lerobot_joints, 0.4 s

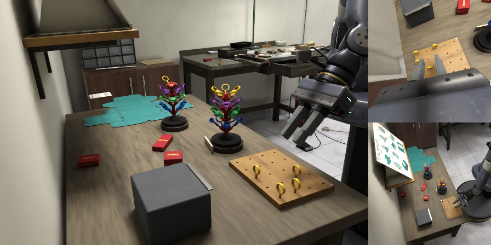R joints -35 39 111 -99 26 -45, 493 184 907, 67 -7 -74, -13 -99 -3, 27. Torso joints 521. Base. Camera 918 552 1151, -41 -84 -36, -89 46 -6
{"j1.pos": -35.0, "j2.pos": 38.8, "j3.pos": 111.2, "j4.pos": -98.6, "j5.pos": 26.4, "j6.pos": -45.2, "grip.pos": 25, "t1.pos": 521.4, "forward.pos": 0.0, "left.pos": 0.0, "turn_left.pos": 0.0}

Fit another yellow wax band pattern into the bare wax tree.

{"j1.pos": -38.3, "j2.pos": 45.8, "j3.pos": 110.3, "j4.pos": -109.8, "j5.pos": 30.8, "j6.pos": -32.5, "grip.pos": 25, "t1.pos": 521.4, "forward.pos": 0.0, "left.pos": 0.0, "turn_left.pos": 0.0}
